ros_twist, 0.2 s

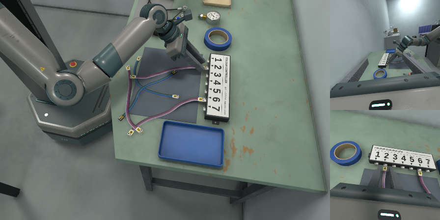R 759 -102 833, 68 4 -73, 6 -100 0, 28. L 684 211 1049, 28 -95 -14, -96 -28 -3, 128. Camera 735 -687 1498, -9 48 -87, 98 21 2

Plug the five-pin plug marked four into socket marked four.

right_twist: {linear: {x: 0.018, y: 0.000, z: -0.019}, angular: {x: 0.02, y: -0.04, z: 0.00}}
right_gripper: {position: 0.028}
left_twist: {linear: {x: 0.000, y: 0.000, z: 0.000}, angular: {x: 0.00, y: 0.00, z: 0.00}}
left_gripper: {position: 0.128}
